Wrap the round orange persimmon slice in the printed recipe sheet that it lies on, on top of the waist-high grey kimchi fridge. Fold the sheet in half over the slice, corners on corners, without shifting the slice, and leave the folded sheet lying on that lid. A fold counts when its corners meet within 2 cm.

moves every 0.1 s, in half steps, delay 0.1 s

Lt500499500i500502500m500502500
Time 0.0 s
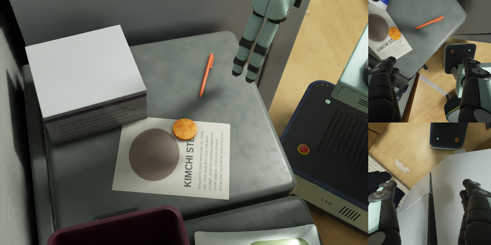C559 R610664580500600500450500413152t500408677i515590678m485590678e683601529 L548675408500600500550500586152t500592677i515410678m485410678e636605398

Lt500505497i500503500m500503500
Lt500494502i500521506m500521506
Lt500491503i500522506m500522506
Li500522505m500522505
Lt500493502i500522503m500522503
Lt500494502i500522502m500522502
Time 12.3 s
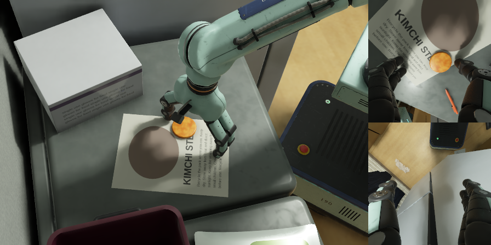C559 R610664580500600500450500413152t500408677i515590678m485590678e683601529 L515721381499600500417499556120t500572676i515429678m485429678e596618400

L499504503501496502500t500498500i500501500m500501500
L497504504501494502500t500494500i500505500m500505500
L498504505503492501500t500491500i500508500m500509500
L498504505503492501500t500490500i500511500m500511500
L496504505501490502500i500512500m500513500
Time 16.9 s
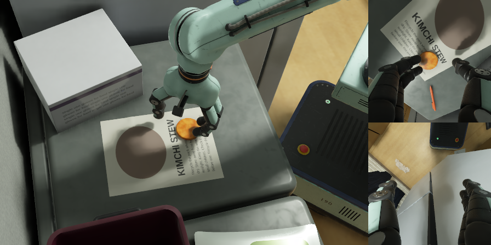C559 R610664580500600500450500413152t500408677i515590678m485590678e683601529 L510715384499600501405499531074t500569679i515472678m485471678e594618403

Lt500509500
Lt500509499
Lt500509499
Lt500509498
L499500498500502500500t500509498
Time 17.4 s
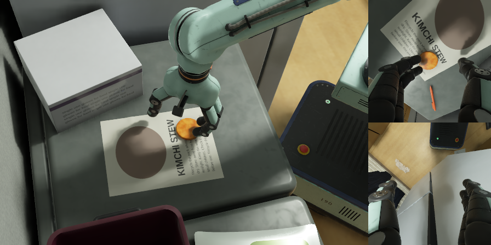C559 R610664580500600500450500413152t500408677i515590678m485590678e683601529 L510715384499600501405499531089t500583678i515472678m485471678e594618403

L493500492498516501500t500509498
L485500485498530501500t500508498
L483500482498536501500t500508497
L483500482497538499500t500509496
L482498485497538499500t500509496
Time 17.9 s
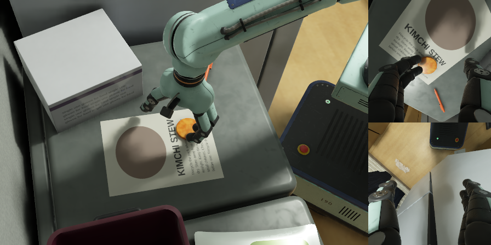C559 R610664580500600500450500413152t500408677i515590678m485590678e683601529 L508715381498600500414499551102t500597674i515472678m485471678e592620402

L481500486498536501500t500508496
L482500487498536501500t500508495
L482500485498538501500t500507496
L482500487498538501500
L482500487497536499500
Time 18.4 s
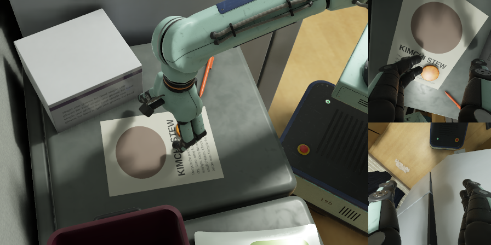C559 R610664580500600500450500413152t500408677i515590678m485590678e683601529 L503715377498600499437500578116t500610667i515472678m485471678e587623401

L482498487496536500500t500499501
L482500489497538502500
L482500489498538501500
L481500490498536501500e488514486
L481500490498536501500
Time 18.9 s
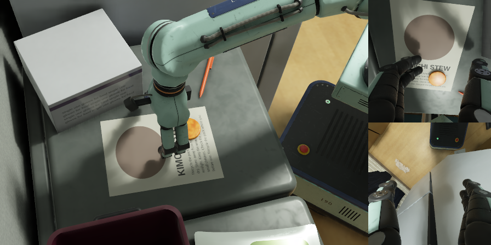C559 R610664580500600500450500413152t500408677i515590678m485590678e683601529 L497715373497600497471502596116t500610667i515472678m485471678e583628399

L483500491498538501500
L483500494498538501500
L480500493497536499500
L482500492497536499500
L483500494498538501500
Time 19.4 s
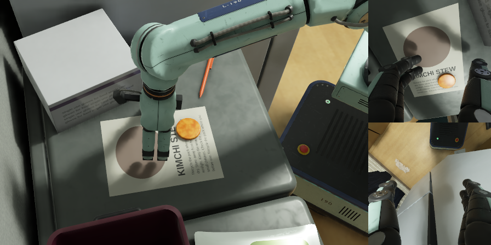C559 R610664580500600500450500413152t500408677i515590678m485590678e683601529 L493715371496600496502504600115t500610667i515472678m485471678e580631397

L482498496497538502500
L482500496497536502500
L480502497498536501500
L481502495498538501500
L479500496498538501500
